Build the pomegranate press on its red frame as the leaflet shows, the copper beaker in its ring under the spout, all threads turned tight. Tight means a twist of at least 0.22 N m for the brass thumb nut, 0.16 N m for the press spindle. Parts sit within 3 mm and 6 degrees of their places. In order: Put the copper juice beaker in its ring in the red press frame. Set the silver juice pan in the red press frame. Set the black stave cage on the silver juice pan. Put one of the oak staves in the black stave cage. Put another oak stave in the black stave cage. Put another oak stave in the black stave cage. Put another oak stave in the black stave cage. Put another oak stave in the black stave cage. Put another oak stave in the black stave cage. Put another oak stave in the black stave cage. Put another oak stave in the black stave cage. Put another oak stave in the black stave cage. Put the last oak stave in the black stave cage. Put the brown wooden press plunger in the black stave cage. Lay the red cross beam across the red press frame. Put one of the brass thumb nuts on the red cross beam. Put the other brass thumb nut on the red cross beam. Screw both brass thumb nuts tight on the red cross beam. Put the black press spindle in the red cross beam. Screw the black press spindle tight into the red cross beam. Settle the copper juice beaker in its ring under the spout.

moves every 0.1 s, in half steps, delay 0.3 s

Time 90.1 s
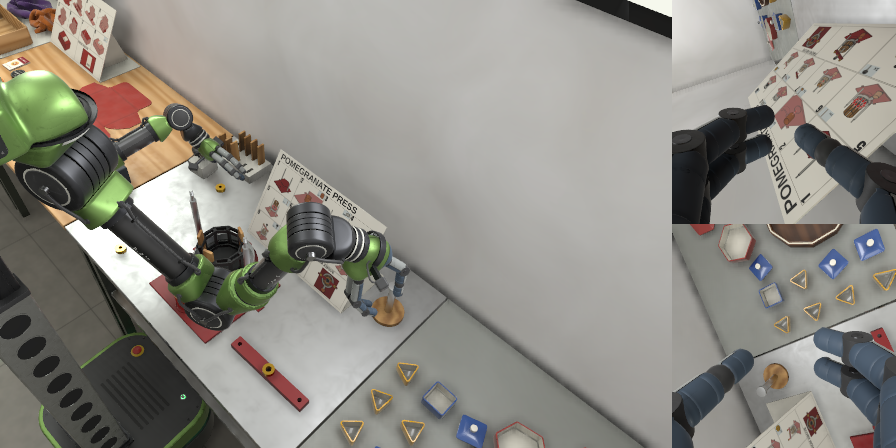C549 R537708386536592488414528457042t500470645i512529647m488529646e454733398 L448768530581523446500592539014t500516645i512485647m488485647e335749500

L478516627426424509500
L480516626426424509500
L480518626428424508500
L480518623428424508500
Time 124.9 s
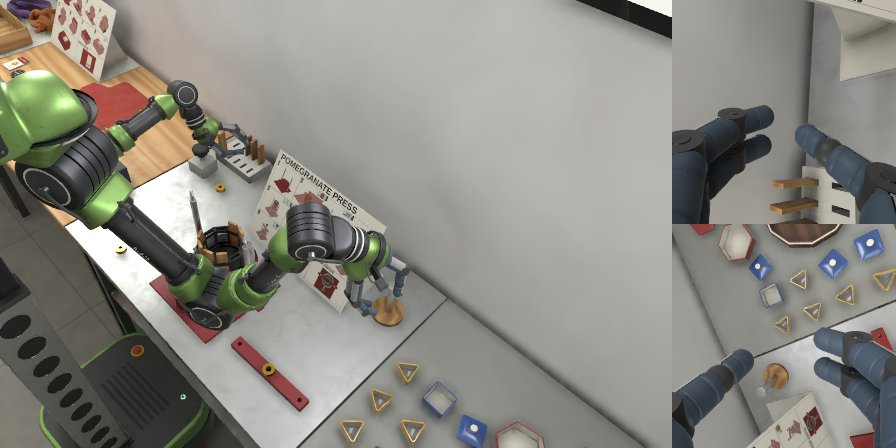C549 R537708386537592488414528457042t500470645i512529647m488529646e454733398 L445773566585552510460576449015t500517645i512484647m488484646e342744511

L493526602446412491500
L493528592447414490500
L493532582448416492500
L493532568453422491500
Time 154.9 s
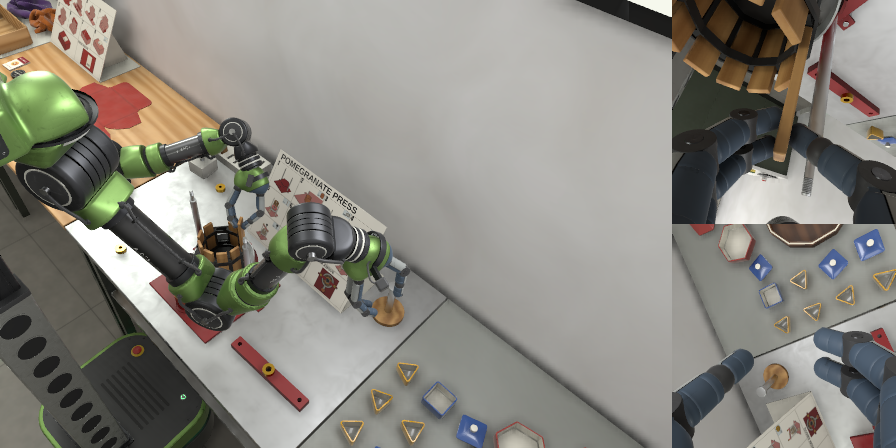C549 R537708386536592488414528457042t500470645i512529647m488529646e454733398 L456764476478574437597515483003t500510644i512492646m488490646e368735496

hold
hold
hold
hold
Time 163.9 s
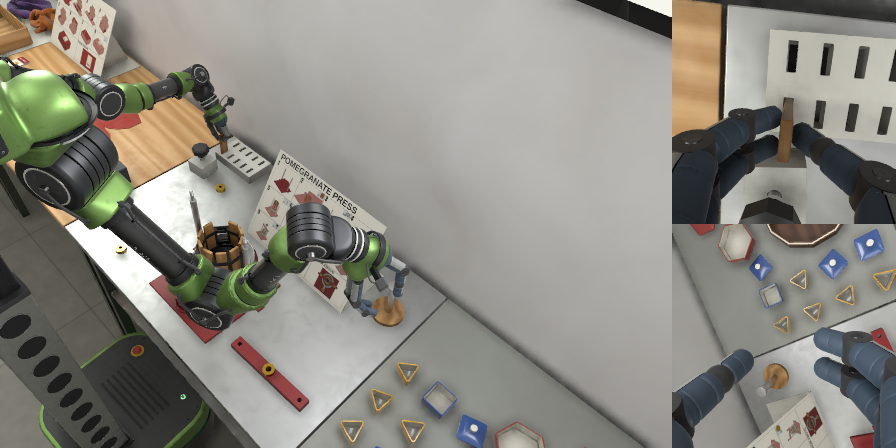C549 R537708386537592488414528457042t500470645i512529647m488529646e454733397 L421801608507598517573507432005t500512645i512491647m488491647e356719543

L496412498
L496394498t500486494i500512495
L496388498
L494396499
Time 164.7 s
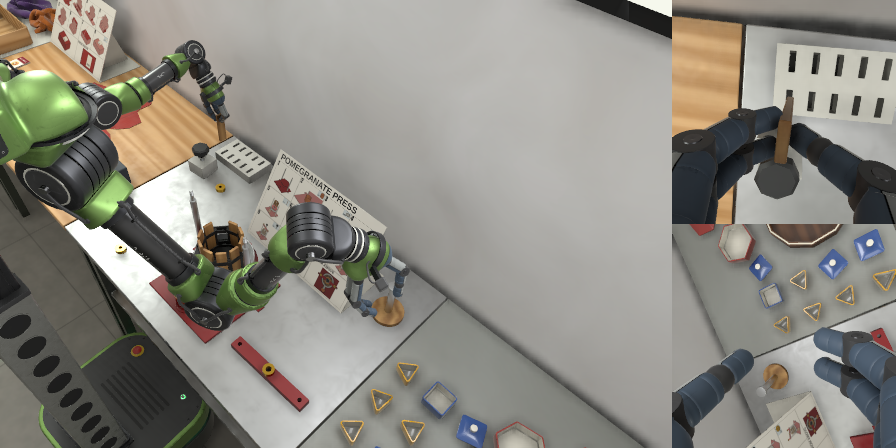C549 R537708385537592488414528457042t500470645i512529647m488529646e454733397 L420778608507598517573507432003t500510644i512491646m488490646e354724540

hold
hold
hold
L497498499
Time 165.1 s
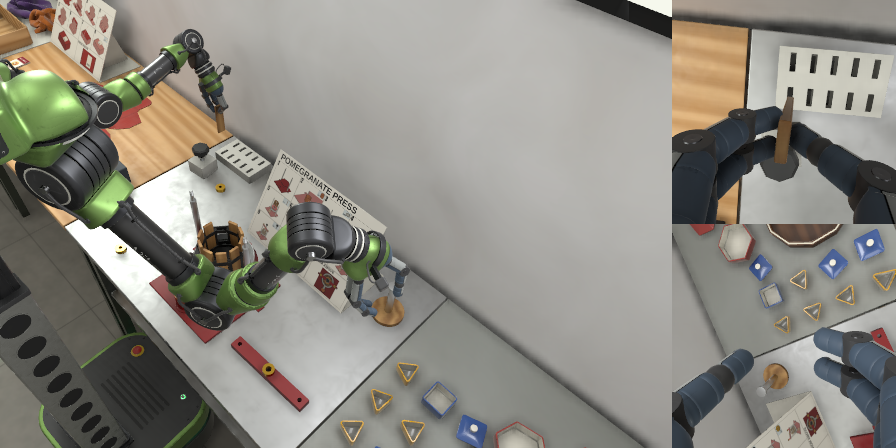C549 R537708386536592488414528457042t500470645i512529647m488529646e454733397 L420771608507598517573507432003t500510644i512491646m488490646e354723540

R497488499e501490502 L497490499e501488502
R497474499e501476502 L497474499e501474502
R497454499e503458501 L497454499e501458502
R494438499e507446500 L496438501e502446503
R494434499e507442500 L496436501e502442503
R494436499e506442501 L496438501e502442503
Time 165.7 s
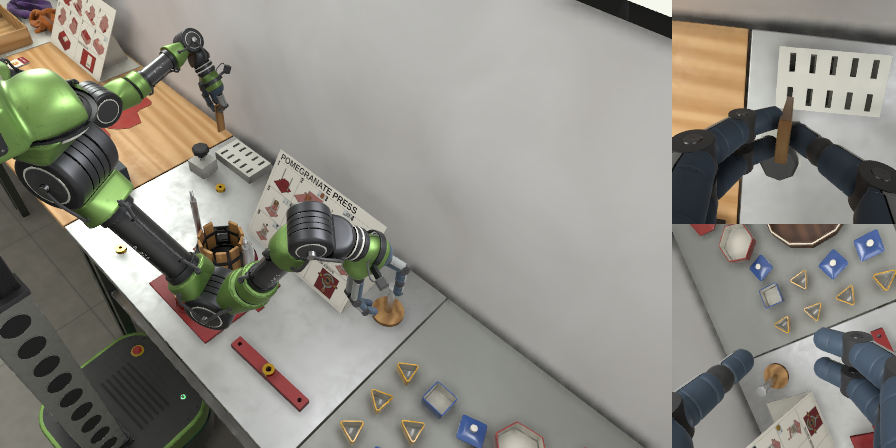C549 R537707386537592488414528457042t500470645i512529647m488529646e455731397 L421770608507598517573507432003t500510644i512491646m488490646e354722540

R497442499e501446502 L497444499e501444502
R497446499e499448503 L497448499e501444502
R497448499e499448503 L497448499e501444502
R496452501e495450503 L496452498e501446502
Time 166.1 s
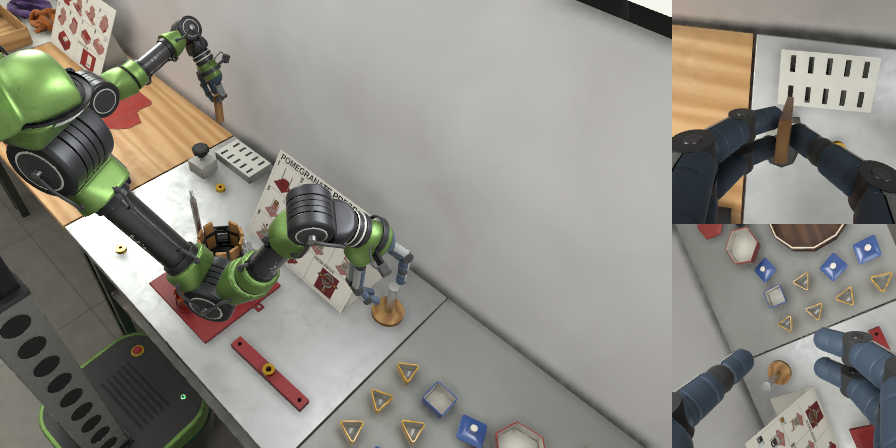C549 R537697385536592488414528457042t500470645i512529647m488529646e456722397 L420760608507598517573507432003t500510644i512491646m488490646e354714540

R496462501e491458504 L496464498e500450500
L496480498
hold
hold
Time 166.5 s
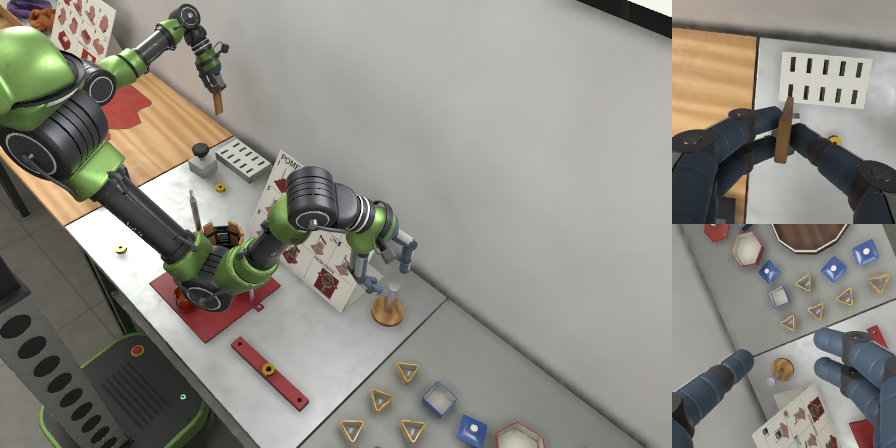C549 R537688386536592488414528457042t500470645i512529647m488529646e455714397 L421751608507598517573507432003t500510644i512491646m488490646e354705540

hold
hold
hold
L503494466500504500500
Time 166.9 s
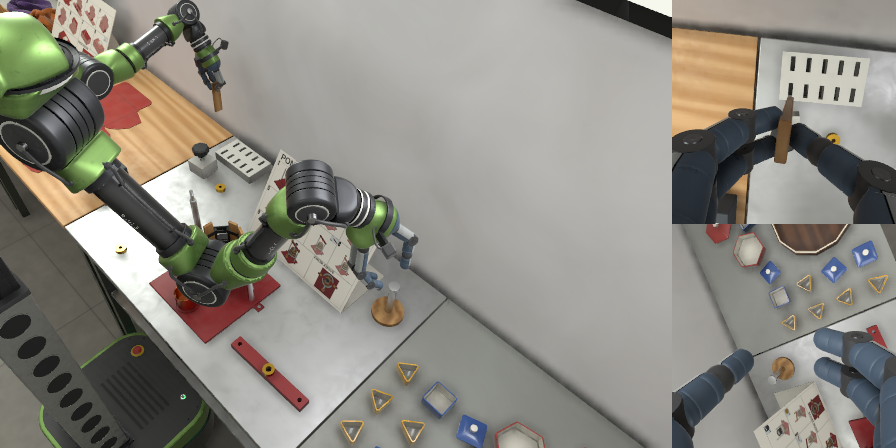C549 R537686386536592488414528457042t500470645i512529647m488529646e454711397 L420749608507598517573507432003t500510644i512491646m488490646e354701540

L509492428501510502500
L517490384502516503500
L522488359502520503500
L523488343502522503500t500487494i500513494
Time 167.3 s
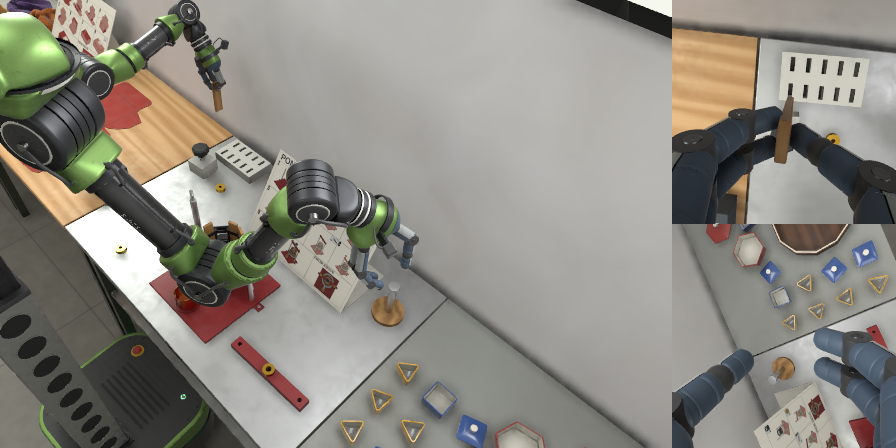C549 R537686386536592488414528457042t500470645i512529647m488529646e454710397 L421749608507598517573507432003t500510644i512491646m488490646e354701540

L523488336502524503500
L522488334501524502500
L522486334501524502500
L520486335501524502500
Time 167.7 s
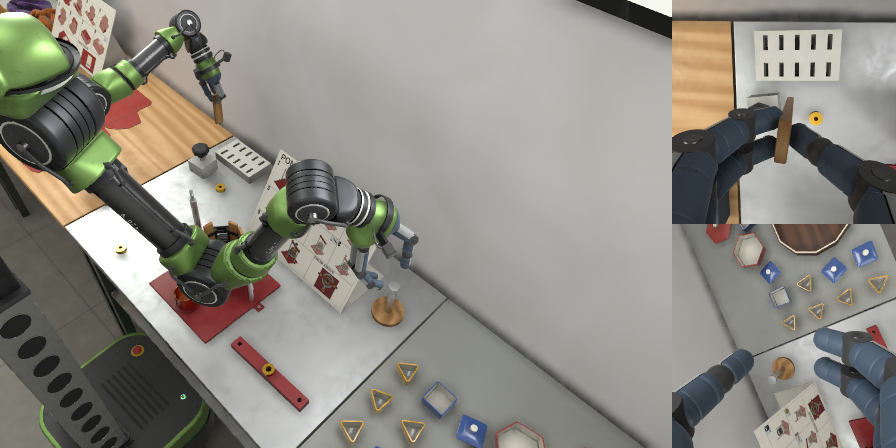C549 R537686386536592488414528457042t500470645i512529647m488529646e454710397 L425747587507598518566509425003t500510644i512491646m488490646e353711527

L520488335501524502500
L519488334500524500500
L519488334500524500500
L519490334500524500500
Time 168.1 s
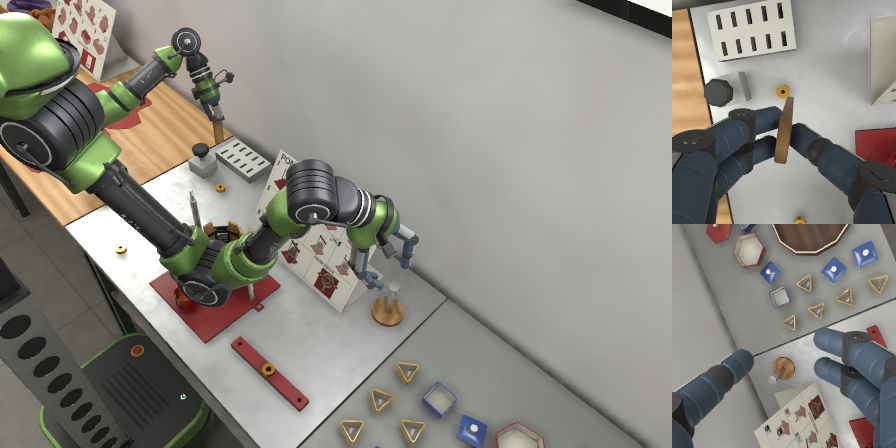C549 R537686386536592488414528457042t500470645i512529647m488529646e454710398 L429745559508598519555511417003t500510644i512491646m488490646e351718513

L518494335500524500500
L516500336500526500500
L515504342500526500500
L513516353499526498500
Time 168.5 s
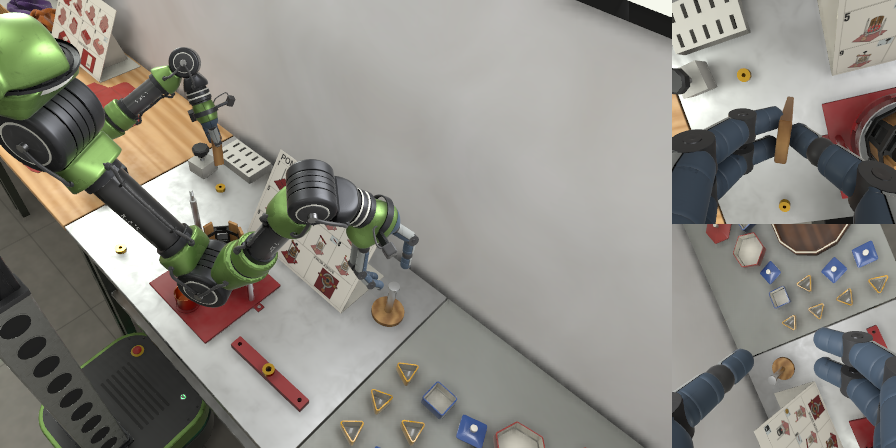C549 R537686386536592488414528457042t500470645i512529647m488529646e454710398 L433743532510598518543512410003t500510644i512491646m488490646e349722502

L510530369499526498500
L506550403499522498500
L503566437500518500500
L500572468
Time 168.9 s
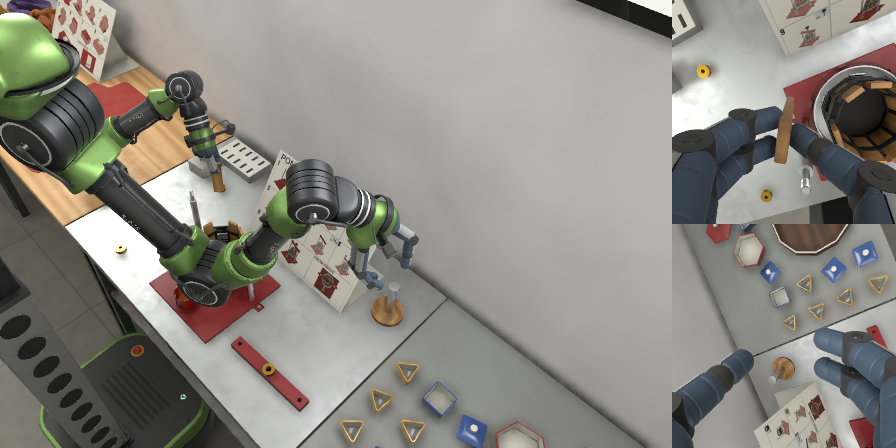C549 R537686386536592488414528457042t500470645i512529647m488529646e454710398 L437744505513598517529513405003t500510644i512491646m488490646e348724493

L499568488
L498546497
hold
hold
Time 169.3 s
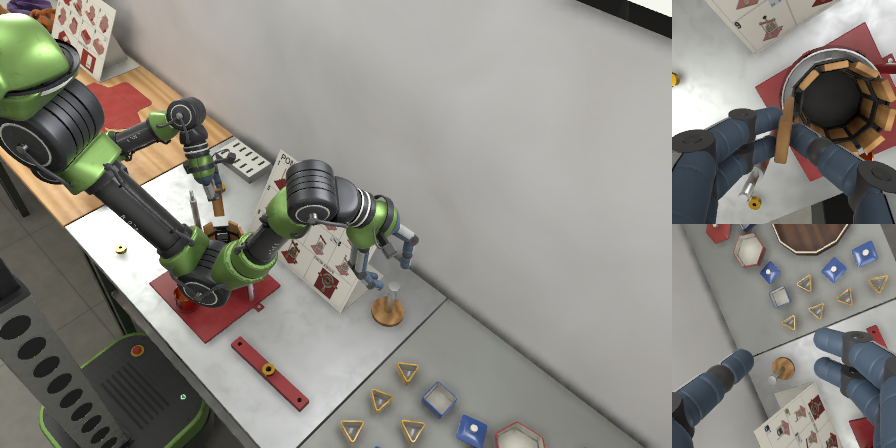C549 R537686386536592488414528457042t500470645i512529647m488529646e454710398 L438754492515598516518513403003t500510644i512491646m488490646e345725489

hold
hold
L497502502496500498500
L495508503492500498500
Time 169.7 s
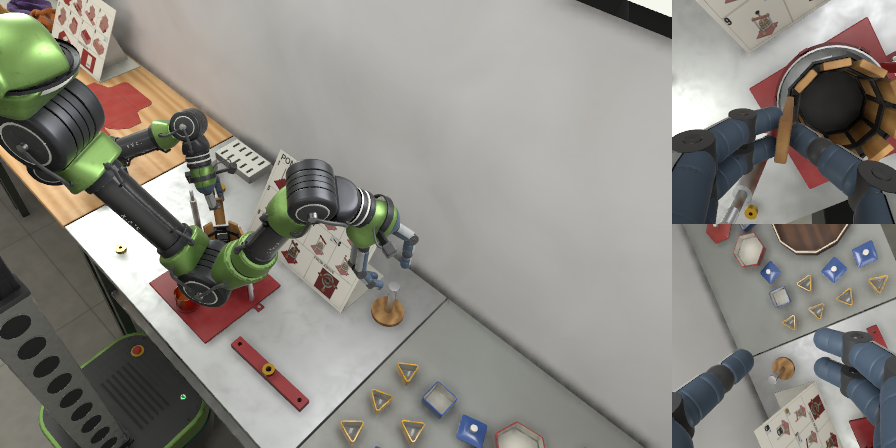C549 R537686386536592488414528457042t500470645i512529647m488529646e454710398 L438760491515598516518513402003t500510644i512491646m488490646e344725488

L495512503
L497514502
L497516499
L497518499
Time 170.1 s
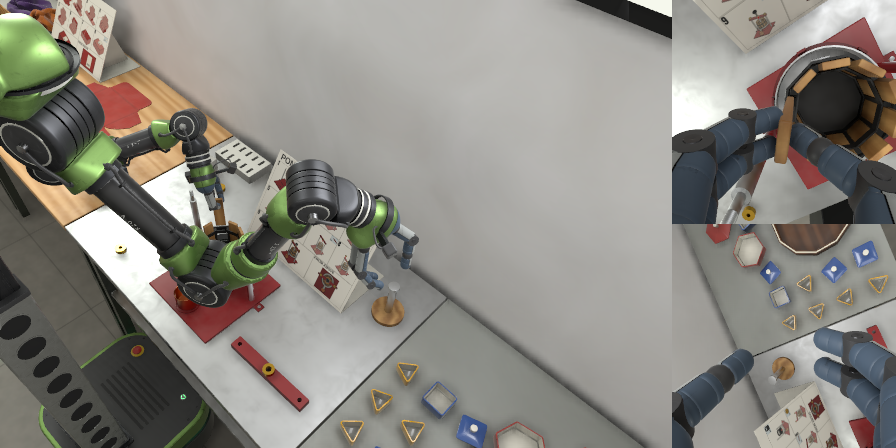C549 R537686386536592488414528457042t500470645i512529647m488529646e454710398 L438761492515598513518510402003t500510644i512491646m488490646e343726489

L497518499
L497516499
L497512499
hold
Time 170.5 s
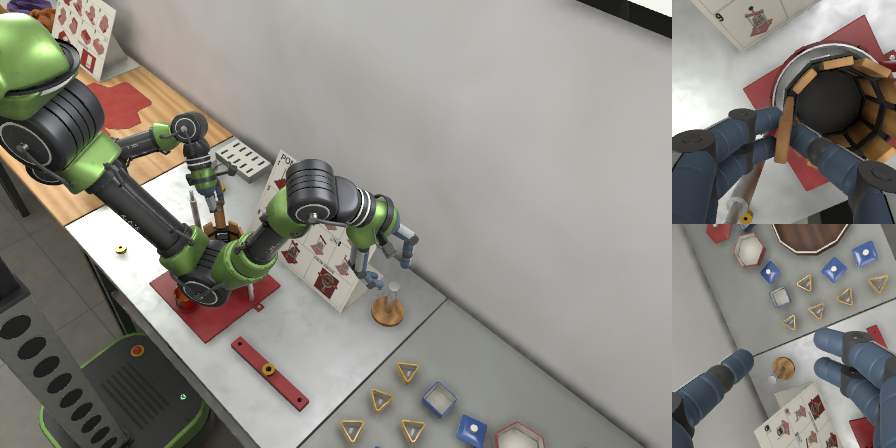C549 R537686386536592488414528457042t500470645i512529647m488529646e454710398 L438764492515598512518509402003t500510644i512491646m488490646e343726489

hold
hold
R499518523502496503500 L497518499
R502540549501492509500 L497538499
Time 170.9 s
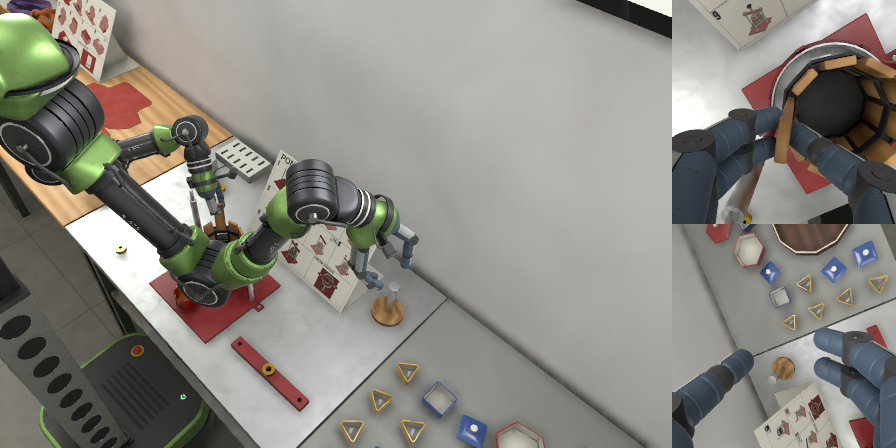C549 R537686386536592488414528457042t500470645i512529647m488529646e454710398 L438766492515598512518509402003t500510644i512491646m488490646e342726489

R507566580502488513500 L496556501
R509580598501484516500 L496560501
R510590610501482516500 L496556501
R509594615501482519500 L497550499t500488495i500514494m500512495
R508596618501482519500 L496540498
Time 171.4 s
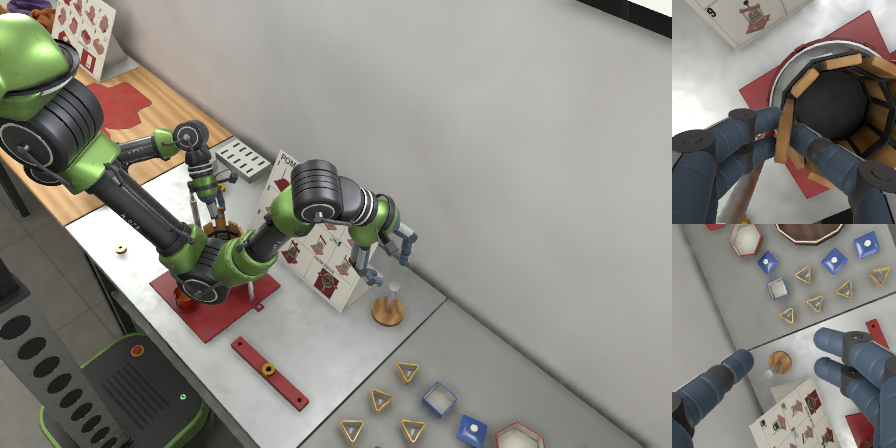C549 R538691392533594490415525454042t500470645i512529647m488529646e453712401 L438771491515598512518509402003t500510644i512491646m488490646e342726489

R508596618501482519500 L496532498t500491496i500510495m500509496
R508596618502480518500 Lt500497499i500503499m500503499
R508596618502480518500 L497508499t500501500i500499500m500499500
R508596618501482516500 Lt500502500i500498500m500497500
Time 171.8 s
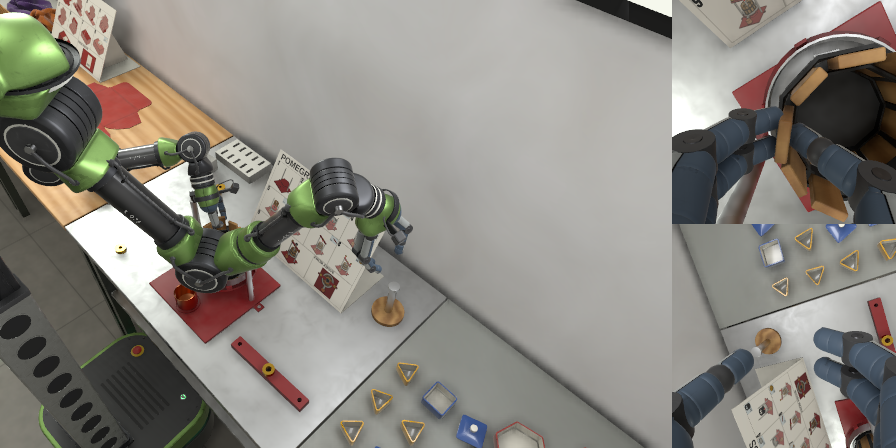C549 R540707411524597493418516446042t500470645i512529647m488529646e449715409 L438780492515598512518509402003t500511645i512491646m488491646e341726488

R507596619500482517500 L497496499t500503500i500497500m500497500
R507594616501482516500 L497476499
R505590613501482516500 L496452501
R504584604502484513500 L495424511500494500500i500497500m500498500
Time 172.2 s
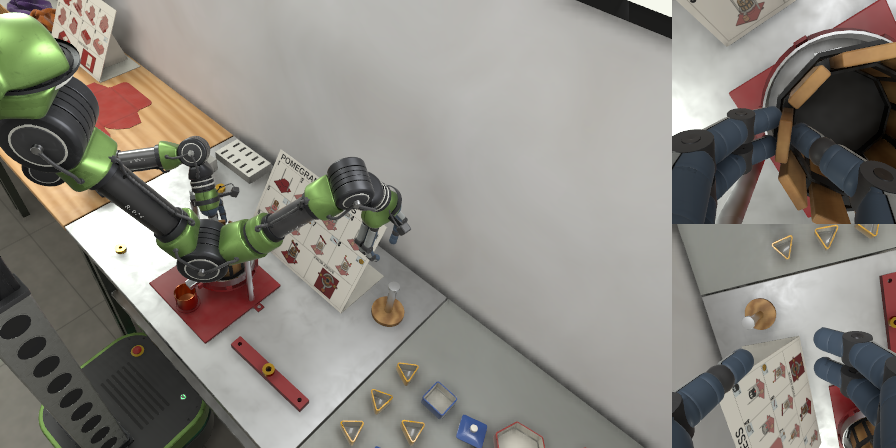C549 R542724431514599495423508437042t500470645i512529647m488529646e447717417 L438782492515598512518509402006t500513645i512490647m488489646e340726488

R503576595501486512500 L490406524498488501500t500501500
R501566582501488512500 L479406558498478501500
R501558572500490510500 L469418589498472501500
R500546560500492507500 L460438618500468500500
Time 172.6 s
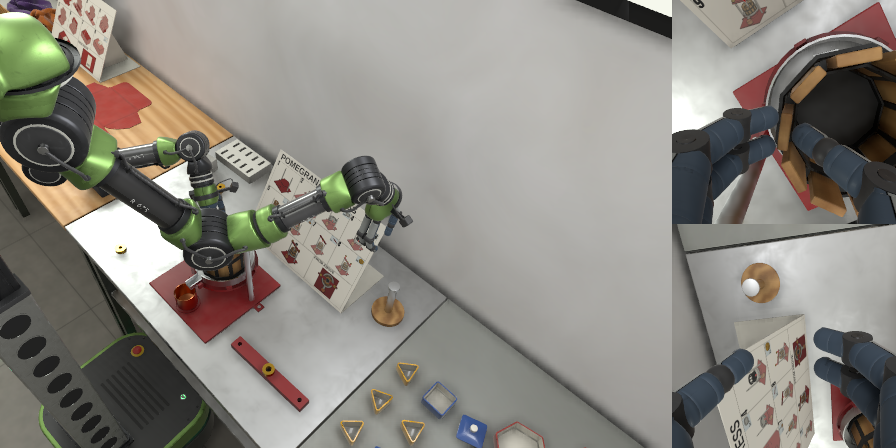C549 R543739450505600496429501430042t500470645i512529647m488529646e449715423 L438776492516598512519509402010t500515645i512487646m488487646e340726488

R499538552501492504500 L454452631500468500500
R498524533 L453464637500468500500
R497510517501498502500 L453472637501468502500
L453476632501470502500t500501500
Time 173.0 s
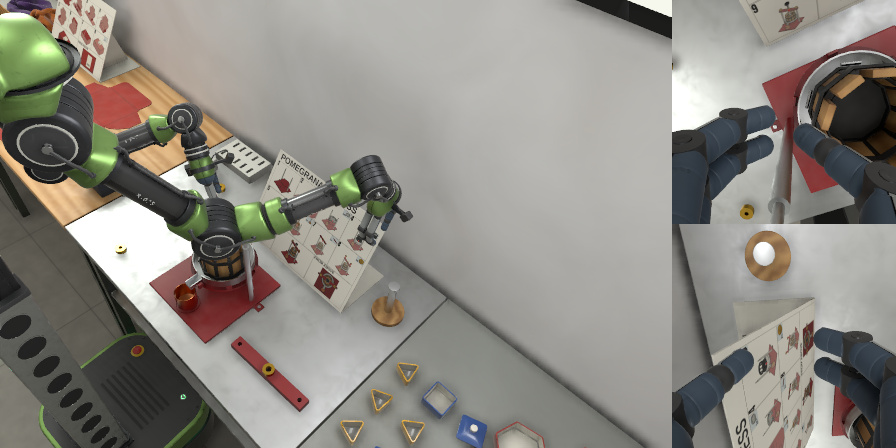C549 R543750463498600496434496425042t500470645i512529647m488529646e451713428 L434762504514598513532508406013t500515645i512485646m488486646e340726491

L455478625503470501500
L458482616503474501500
L462484607503476501500
L465486594501480502500
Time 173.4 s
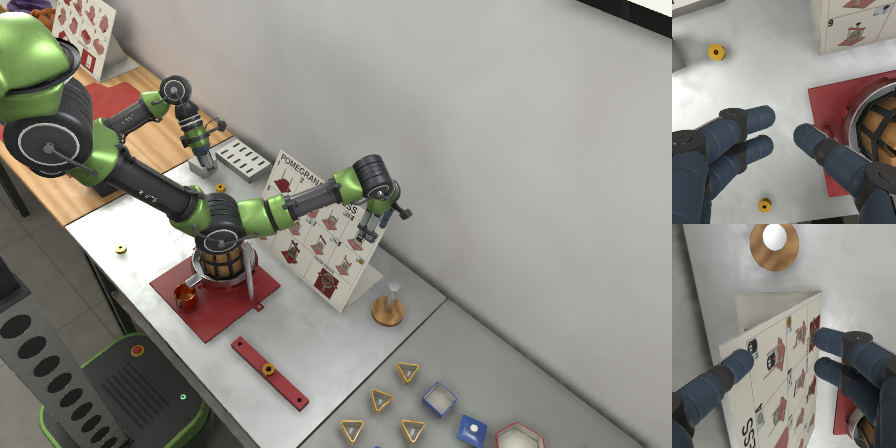C549 R543754467497600496435495424042t500470645i512529647m488529646e452712430 L427757527511598515549508413013t500516645i512485647m488486646e338726496

L470488579500482500500
L479490551
R497498499 L488496525502494499500
hold
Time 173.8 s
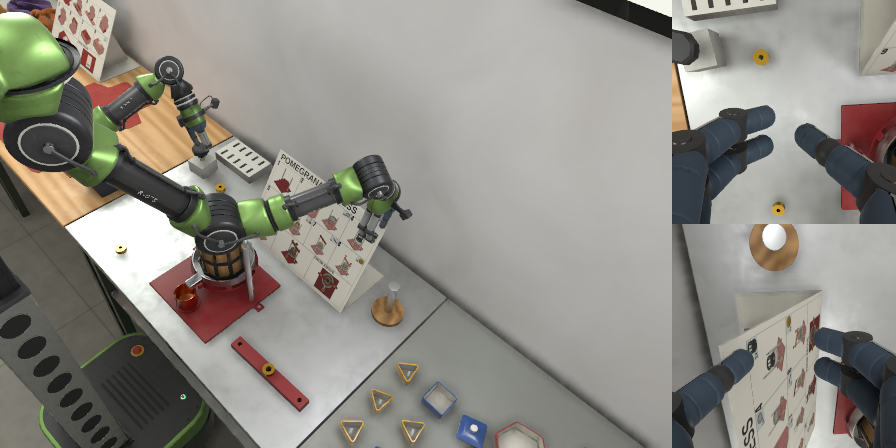C549 R543754467497600496435495424042t500470645i512529647m488529646e452712430 L420754545508598517561509421014t500516645i512485647m488486646e338725501

hold
L496498498
hold
B500496500
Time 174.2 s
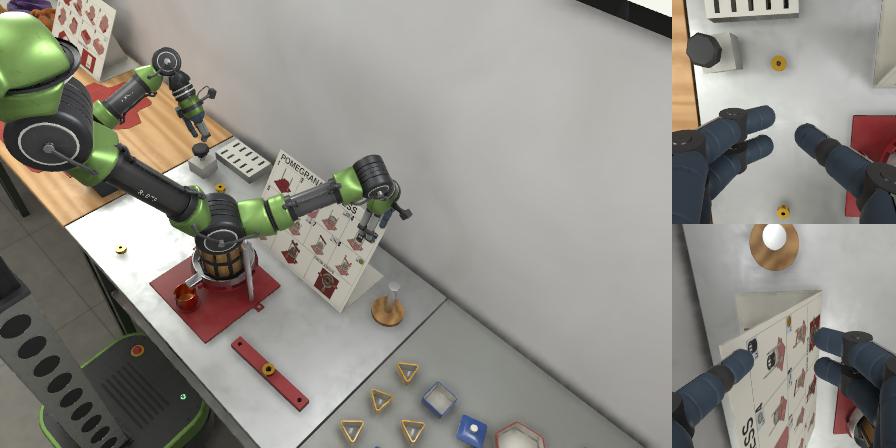C549 R543754467497600496435495424042t500470645i512529647m488529646e452712430 L418753552507598518565509424014t500516645i512485647m488486646e339725504

B500486500
B500471500
B500460499
L509498489 B501455499
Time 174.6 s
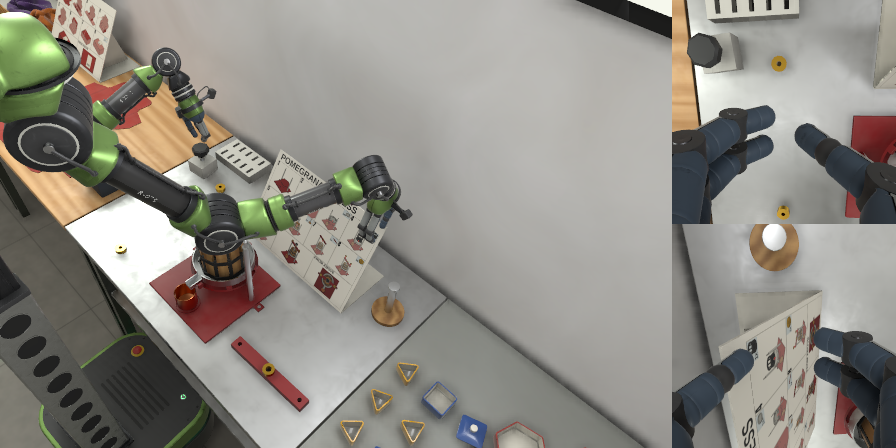C549 R544753467497600496435495424042t500470645i512529647m488529646e453712429 L418753552508598518565509424014t500516645i512485647m488486646e339725503

L509498489501500502500 B501458499
B500468500
B500484500
hold
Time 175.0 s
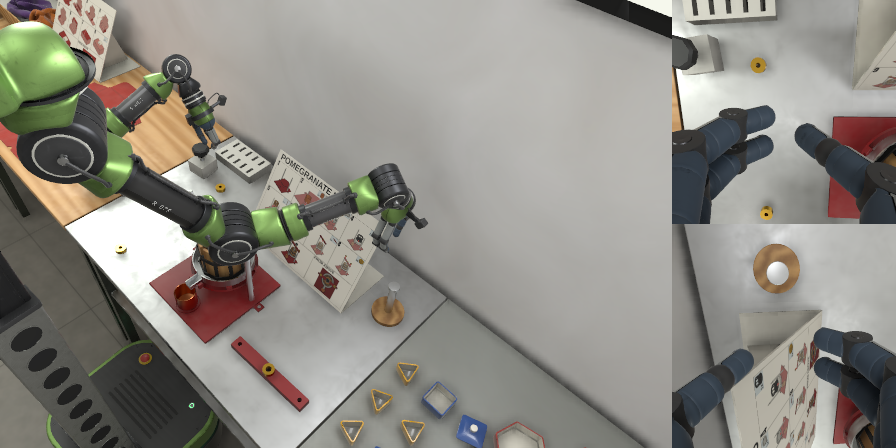C549 R554753457497600496435495424042t500470645i512529647m488529646e464712420 L429753543508598518564509424014t500516645i512485647m488486646e350725494

hold
hold
hold
hold
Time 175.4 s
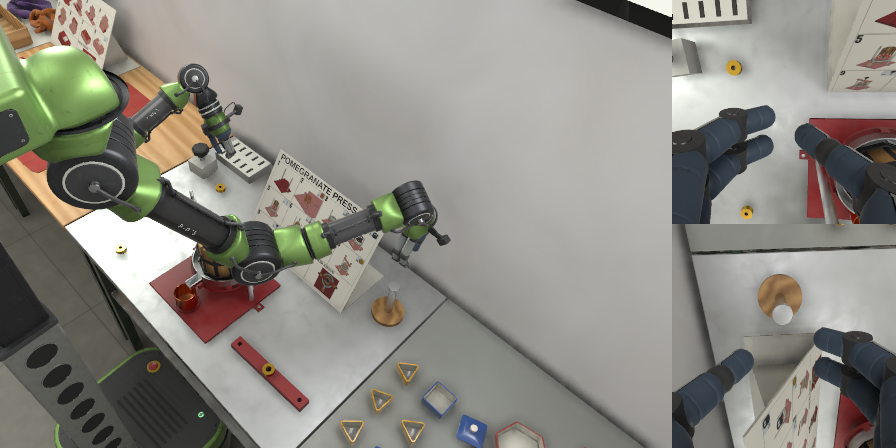C549 R563754451496600497435495424042t500470645i512529647m488529646e470712415 L437753536507598518564510424014t500516645i512485647m488486646e356725489

hold
hold
hold
hold
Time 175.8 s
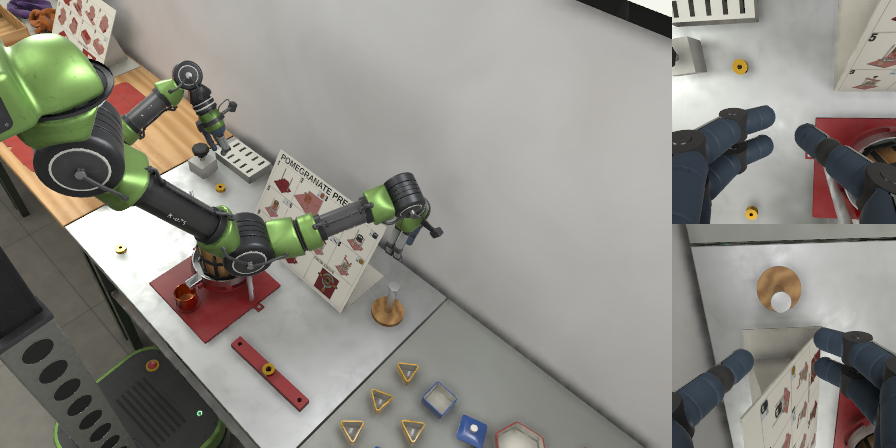C549 R560753453497600496435495424042t500470645i512529647m488529646e470712415 L435753538508598518564509424014t500516645i512485647m488486646e356725489

hold
hold
hold
R501532497
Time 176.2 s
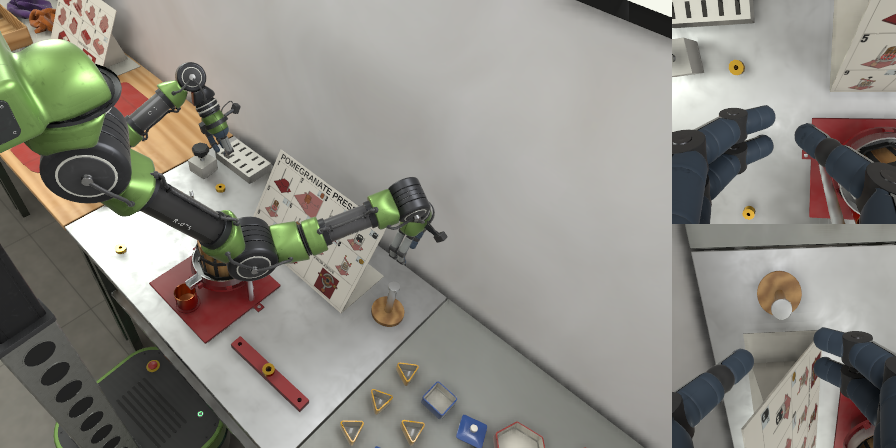C549 R562754452497600496435495424042t500470645i512529647m488529646e470712415 L436753537507598518564509424014t500516645i512485647m488486646e356725489

R499564498
R497596499
R496606501
R497604499
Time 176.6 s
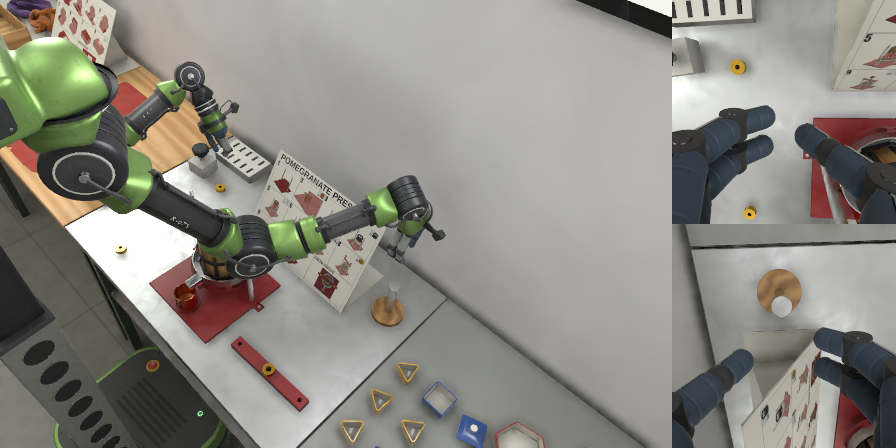C549 R561754452497600496435495424042t500470645i512529647m488529646e470712415 L436753537507598518564509424014t500516645i512485647m488486646e356725489

R497594499
R497580499
R496564498
R496542498
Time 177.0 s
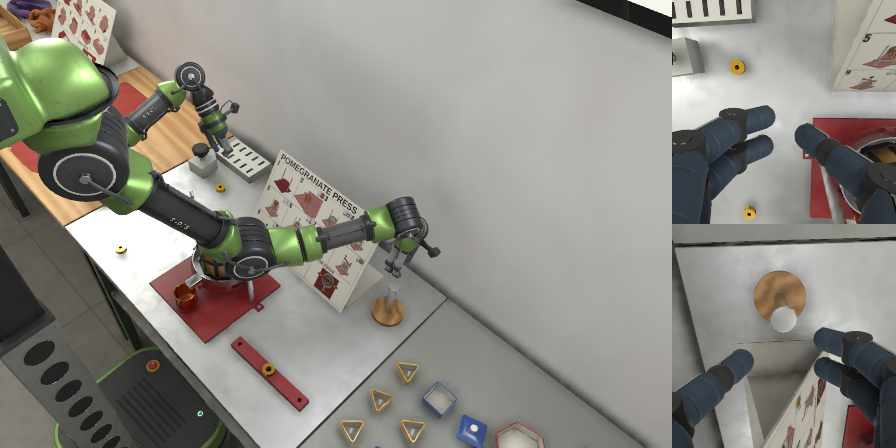C549 R561771452496600496435495424042t500470645i512529647m488529646e469712415 L436753537507598518564509424014t500516645i512485647m488486646e356725489

hold
hold
R496498501
hold
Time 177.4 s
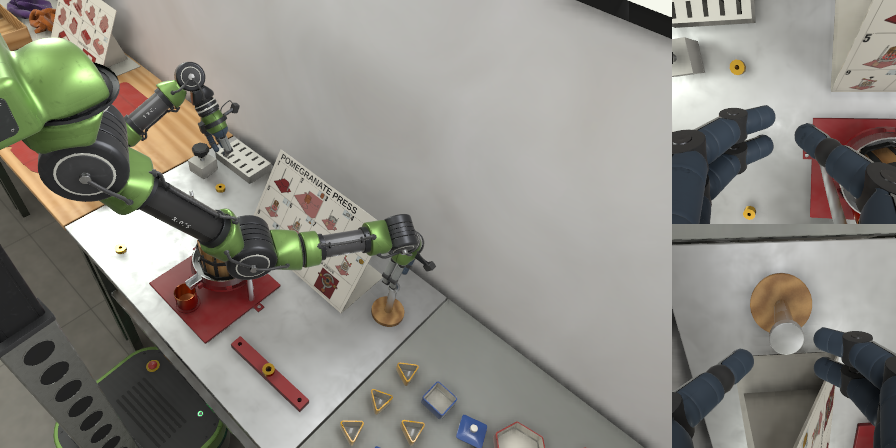C549 R561783452496600496435495424042t500470645i512529647m488529646e470712415 L436753537507598518564509424014t500516645i512485647m488486646e356725489

hold
hold
R496516501
R492534503
R492548503
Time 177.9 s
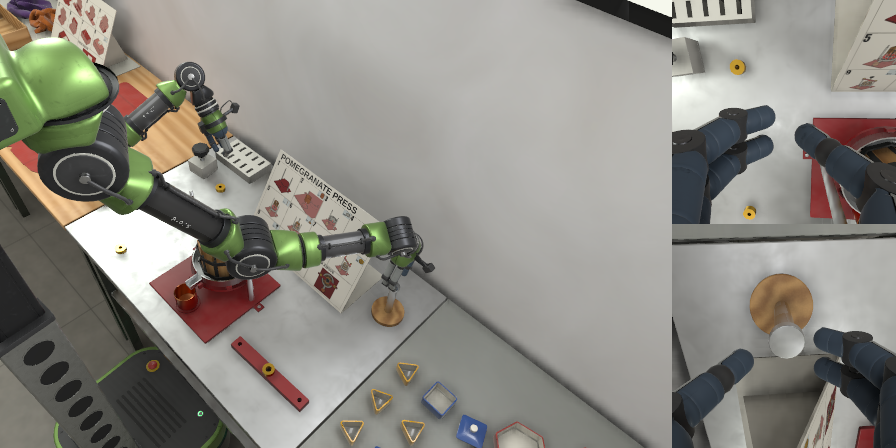C549 R561784452497600496435495424042t500470645i512529647m488529646e470712415 L436753537507598518564509424014t500516645i512485647m488486646e356725489

R494548502
R497542499
R497536499
R497524499
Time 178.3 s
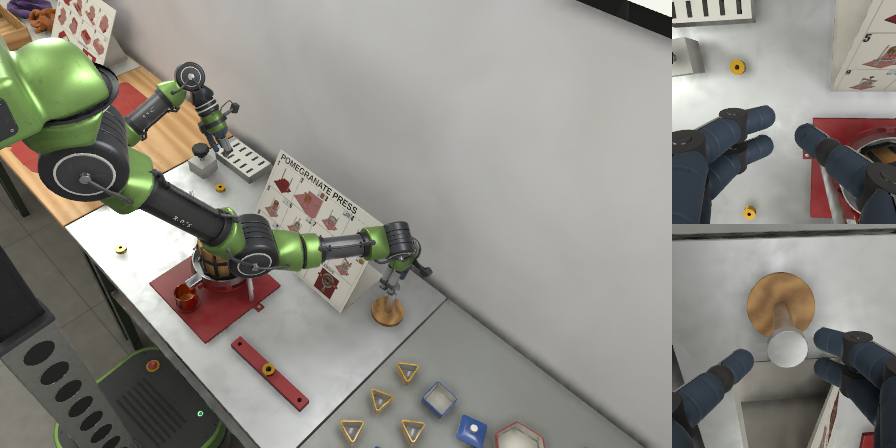C549 R561790452496600496435495424042t500470645i512529647m488529646e471711415 L436753537507598518564509424014t500516645i512485647m488486646e356725489

R497512499t500504500i500496500m500496500
Rt500505500i500495500m500495500
Ri500495500
Rt500505500i500495500m500495500
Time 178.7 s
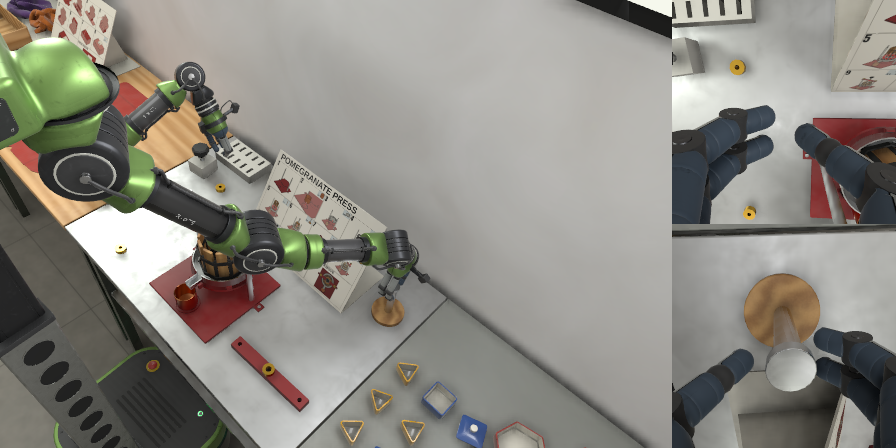C549 R561796452497600496435495424042t500470645i512529647m488529646e474709416 L436753537507598518564509424014t500516645i512485647m488486646e356725489

Rt500504500i500495500m500496500
Rt500504500i500495500m500496500
Rt500504500i500495500m500496500
Rt500504500i500495500m500496500
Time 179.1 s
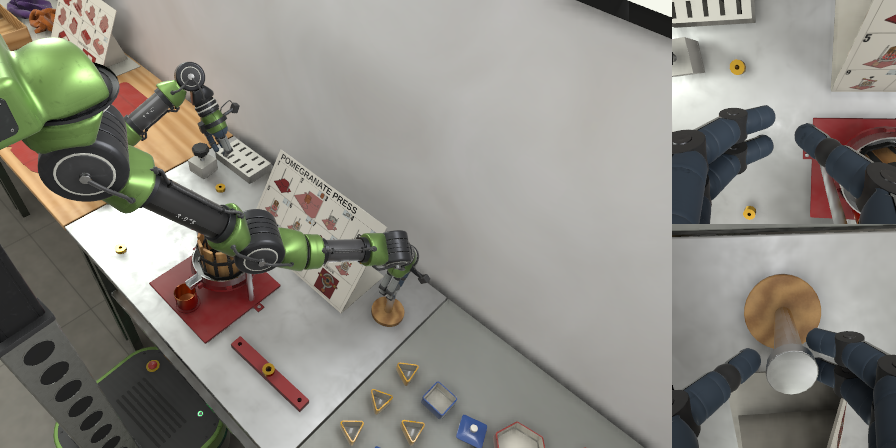C549 R561796452497600496435495424031t500475645i512523647m488523646e474708416 L436753537507598518564509424014t500516645i512485647m488486646e356725489

Rt500504500i500495500m500496500
Rt500504500i500495500m500496500
Rt500504500i500500499m500495500
Rt500504500m500495500
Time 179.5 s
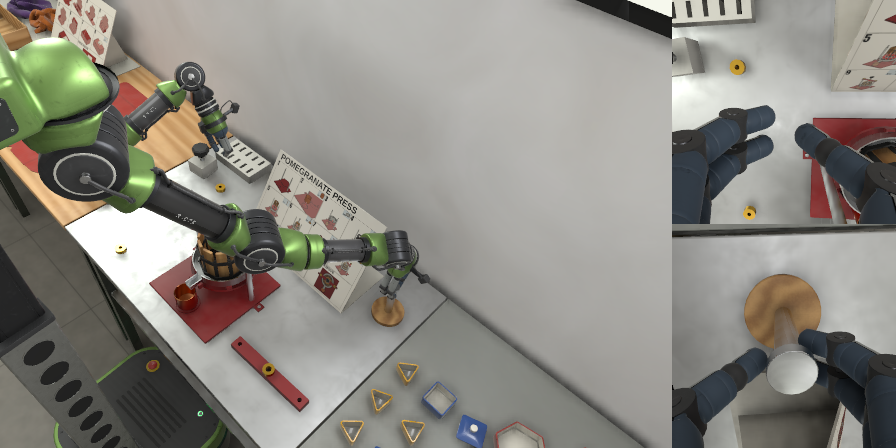C549 R561796452497600496435495424021t500480645i512518647m488519646e474708416 L436753537507598518564509424014t500516645i512485647m488486646e356725489

R497492499t500499500i500499500m500499500
R497472499t500510495i500490497m500492496
R494444499497496499500t500521489i500481493m500483492
R488406496486476500500t500526487i500478491m500480491
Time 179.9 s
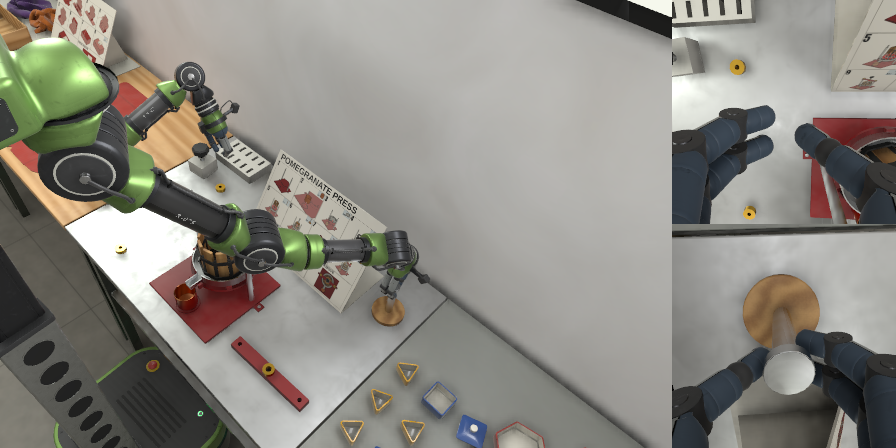C549 R561796452497600496435495424016t500484646i512517646m488516647e474708416 L436753537507598518564509424014t500516645i512485647m488486646e356725489

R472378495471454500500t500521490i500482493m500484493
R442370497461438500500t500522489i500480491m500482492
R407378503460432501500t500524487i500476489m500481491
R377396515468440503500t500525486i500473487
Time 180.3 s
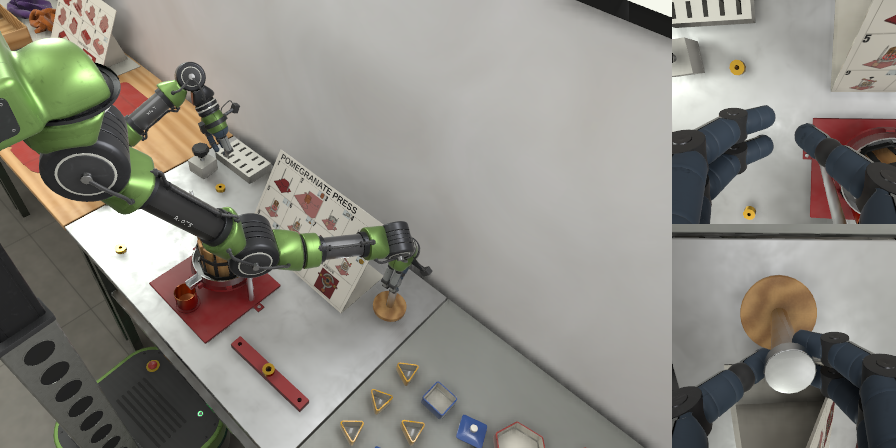C549 R560787452497600492440492420011t500486644i512514646m488514646e471711416 L436753537507598518564509424014t500516645i512485647m488486646e356725489

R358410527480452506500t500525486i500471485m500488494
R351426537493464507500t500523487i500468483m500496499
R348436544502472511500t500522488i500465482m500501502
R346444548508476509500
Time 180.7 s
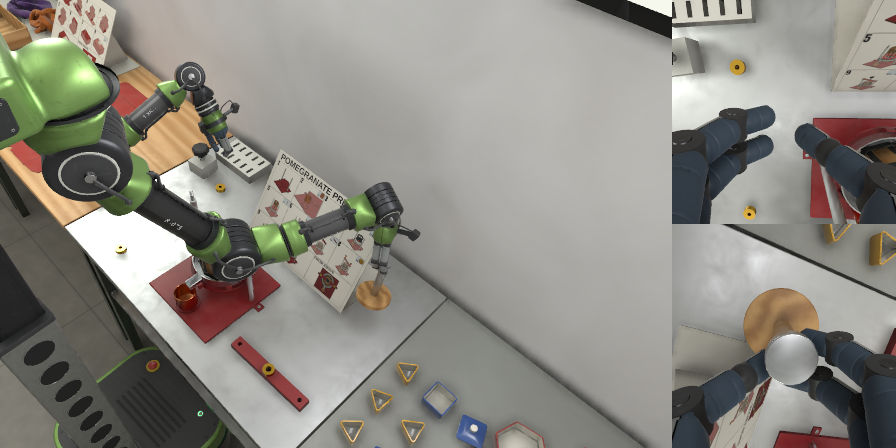C549 R546768452504596472471475408004t500489642i512519648m488501640e461717417 L436753537507598518564509424014t500516645i512485647m488486646e356725489

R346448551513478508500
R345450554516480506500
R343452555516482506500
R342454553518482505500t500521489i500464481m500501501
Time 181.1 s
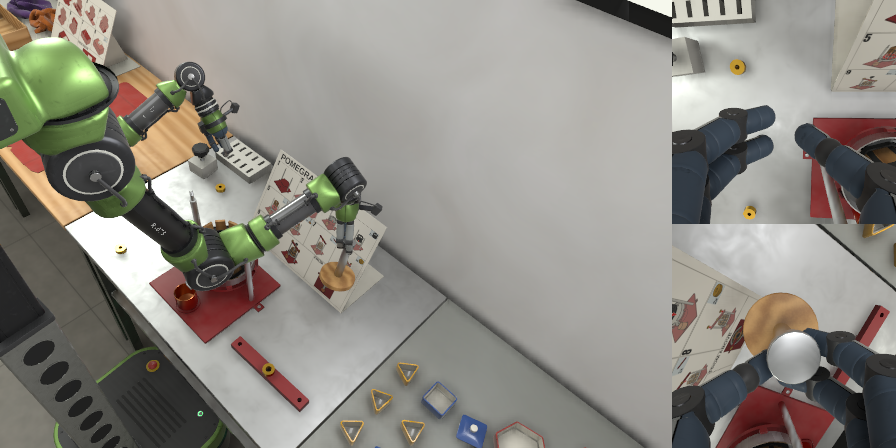C549 R521758459505596474488475404003t500490642i512519648m488501641e447724415 L436753537507598518564509424014t500516645i512485647m488486646e356725489

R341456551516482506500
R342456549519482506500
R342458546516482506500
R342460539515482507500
